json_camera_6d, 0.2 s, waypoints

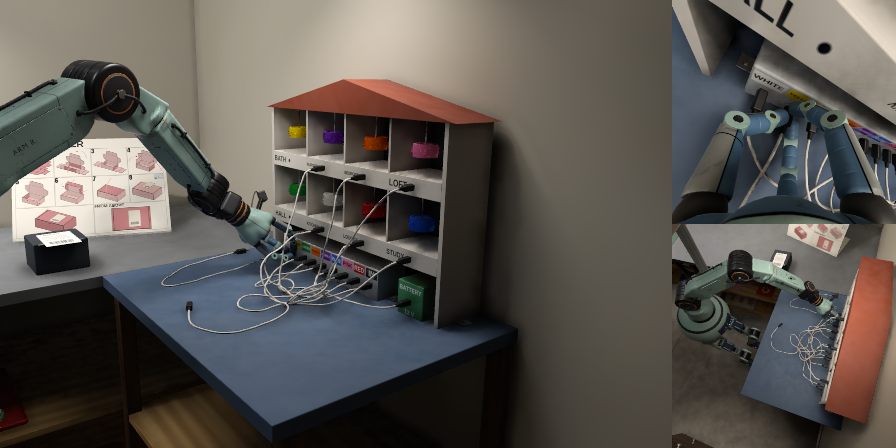R -120 65 1439, 65 55 53, 56 14 -82, 8, tips 0 -2 140, 13 8 148, -9 17 147. Base. Camera 454, 1 -97 -24
{"arm": {"position": [-0.120, 0.065, 1.439], "rotation": [0.521, -0.826, 0.215, 0.557, 0.138, -0.819], "gripper": 0.008, "thumb": [0.000, -0.002, 0.140], "index": [0.013, 0.008, 0.148], "middle": [-0.009, 0.017, 0.147]}, "base": [0.000, 0.000, 0.000]}

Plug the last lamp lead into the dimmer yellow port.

{"arm": {"position": [-0.117, 0.065, 1.440], "rotation": [0.499, -0.838, 0.221, 0.580, 0.134, -0.804], "gripper": 0.010, "thumb": [0.000, 0.013, 0.130], "index": [0.012, 0.006, 0.147], "middle": [0.008, -0.009, 0.132]}, "base": [0.000, 0.000, 0.000]}
